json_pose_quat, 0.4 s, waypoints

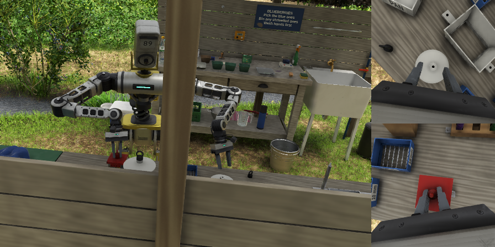R 413 -111 112, 44 9 -90, 20 -98 0, 20. L 457 434 98, 38 20 -90, 48 -88 0, 51. Base. Camera 1856 70 1012, -89 9 -44, 7 99 8
{"right": {"position": [0.413, -0.111, 0.112], "rotation": [0.023, -0.969, -0.096, -0.227], "gripper": 0.020}, "left": {"position": [0.457, 0.434, 0.098], "rotation": [0.053, -0.946, -0.240, -0.212], "gripper": 0.051}, "base": [0.000, 0.000, 0.000]}

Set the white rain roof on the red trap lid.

{"right": {"position": [0.413, -0.111, 0.100], "rotation": [0.021, -0.971, -0.096, -0.218], "gripper": 0.007}, "left": {"position": [0.467, 0.433, 0.063], "rotation": [0.053, -0.946, -0.240, -0.211]}}
